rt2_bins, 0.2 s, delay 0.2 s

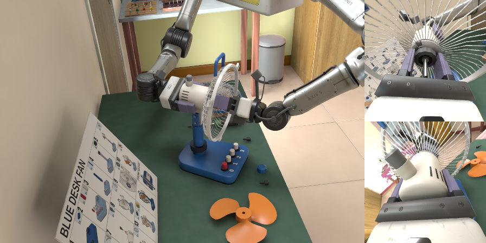R 446 217 238, -51 86 -7, 82 46 -34, 69. L 411 284 241, 51 -86 8, -68 -46 -58, 45. Base. Camera 982 1042 812, -42 -72 -55, -83 55 -9

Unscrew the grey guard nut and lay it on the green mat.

0 128 128 128 128 128 128 94 130 125 128 130 126 127 93 128 128 128
